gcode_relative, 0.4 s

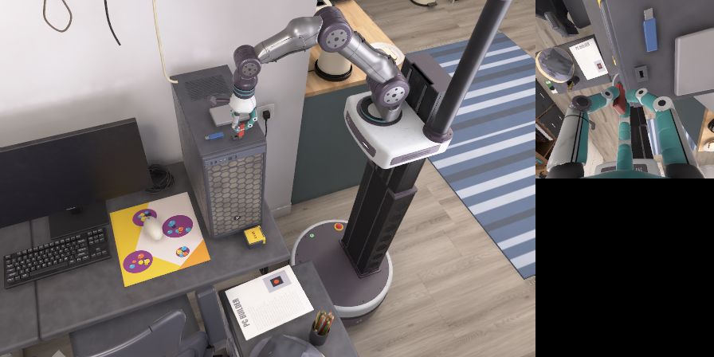R 506 -61 638, 9 -1 -100, -70 -72 -6, 13, tips 0 -15 123, 7 4 120, -14 8 123. Camera 808 846 1584, -25 -57 -78, -93 36 4

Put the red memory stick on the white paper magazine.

G91 G1 X0.9 Y42.8 Z-3.0 A-2.4 B-4.9 C15.5 S0.0
